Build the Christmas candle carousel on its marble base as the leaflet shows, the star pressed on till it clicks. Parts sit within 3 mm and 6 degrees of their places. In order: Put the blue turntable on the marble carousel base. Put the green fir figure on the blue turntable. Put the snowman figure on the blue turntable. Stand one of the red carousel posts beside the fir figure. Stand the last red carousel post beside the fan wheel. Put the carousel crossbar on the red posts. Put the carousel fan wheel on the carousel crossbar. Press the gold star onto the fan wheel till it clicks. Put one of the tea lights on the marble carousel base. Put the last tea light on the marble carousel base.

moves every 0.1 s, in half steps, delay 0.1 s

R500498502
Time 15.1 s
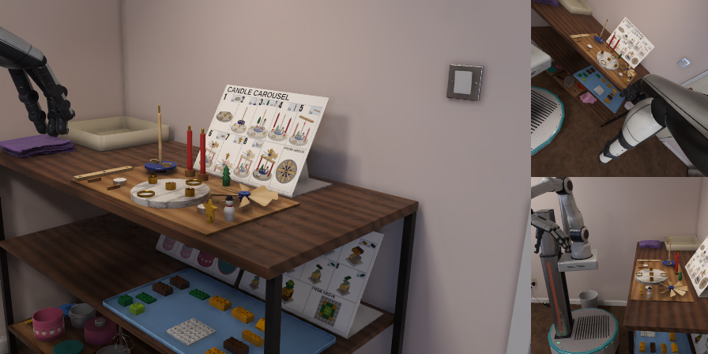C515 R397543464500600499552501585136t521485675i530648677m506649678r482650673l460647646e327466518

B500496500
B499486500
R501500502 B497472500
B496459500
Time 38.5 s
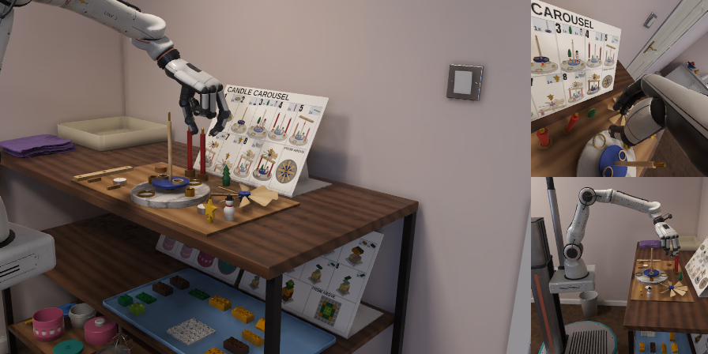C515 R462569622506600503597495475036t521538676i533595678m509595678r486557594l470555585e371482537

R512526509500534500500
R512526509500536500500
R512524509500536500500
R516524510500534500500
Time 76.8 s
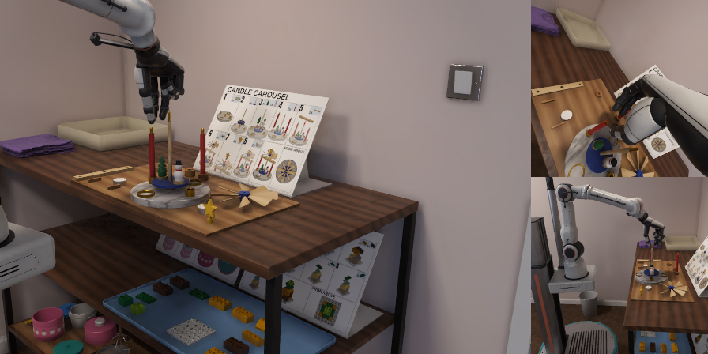C515 R430559619503600505518495598030t521541676i534592678m509592678r486557594l470555585e356476512

R575506565500520500500
R577510567502524499500
R573512566502524499500
R562516560502520499500
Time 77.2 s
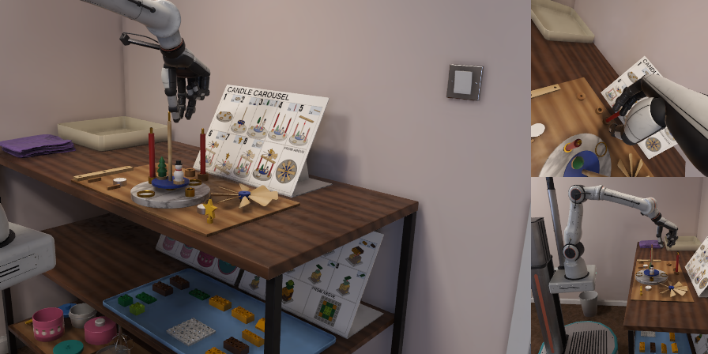C515 R446561633501600503532497595030t521541676i534592678m509592678r486557594l470555585e369479526

R548522548505514497500
R531530528505510497500
R514536511503506497500
R505536503503504497500
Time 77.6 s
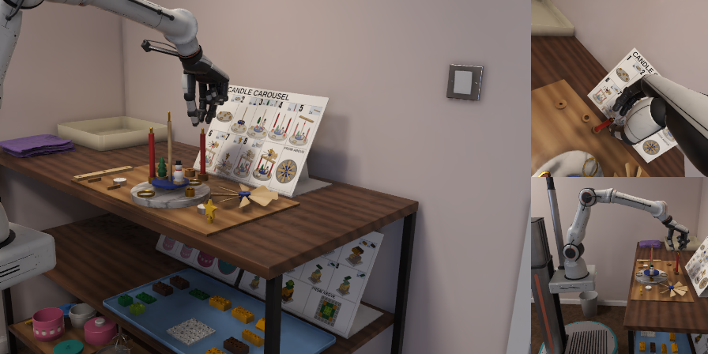C515 R457566644501600503542497591030t521541676i534592678m509592678r486557594l470555585e378483536

R500530500
R498516500
hold
hold
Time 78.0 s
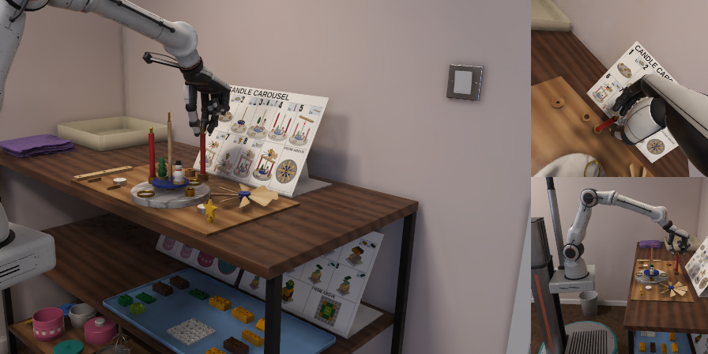C515 R458572645502600504544495590030t521541676i534592678m509592678r486557594l470555585e379484537

hold
R501512496
R503528497
R502532499
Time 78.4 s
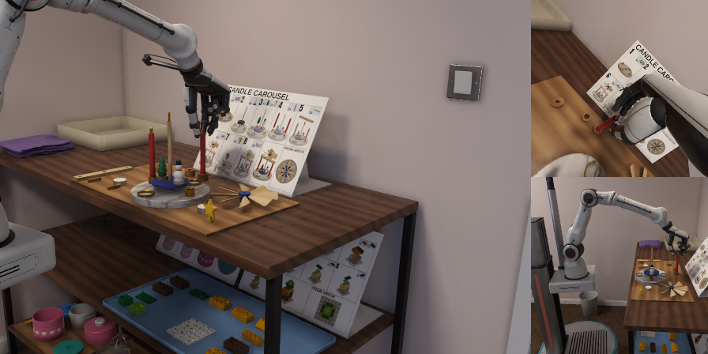C515 R458574645502600504544495590030t521541676i534592678m509592678r486557594l470555585e379484537

R500524498
R499512498
hold
hold
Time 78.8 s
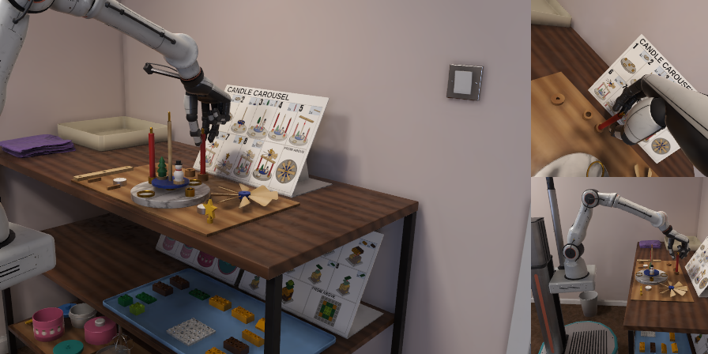C515 R458579645502600504544495590030t521541676i534592678m509592678r486557594l470555585e380485538

Rt500502500i500499500m500497500
Rt500504500i500496500m500495500
hold
Rt500503500i500496500m500495500
Rt500503500i500496500m500495500
Rt500503500i500496500m500495500
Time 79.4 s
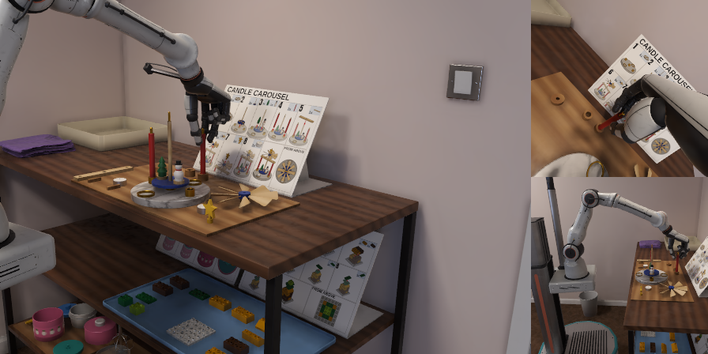C515 R458579645502600504544495590021t521545676i534588678m509587678r486557594l470555585e380485538

Rt500503500i500496500m500495500
Rt500503500i500496500m500495500
Rt500503500i500496500m500495500
Rt500503500i500496500m500495500
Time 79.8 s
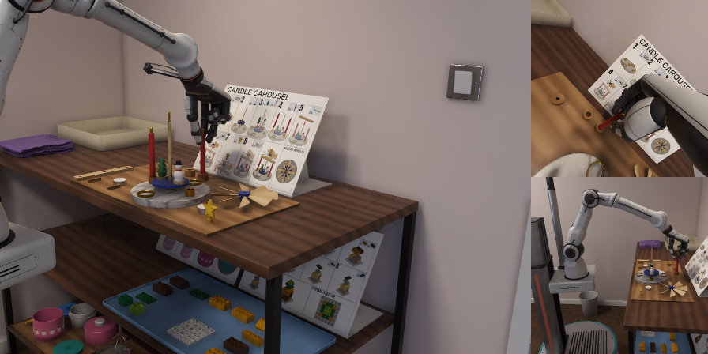C515 R458579645502600504544495590012t521548676i534583678m509580678r486557594l470555585e380485538

Rt500504500i500496500m500495500
Rt499500500i499500500m500499500
Rt500506498i499498499m500498498r500500498l500500499
Rt501511496i499496498m500496497r500500496l500500496
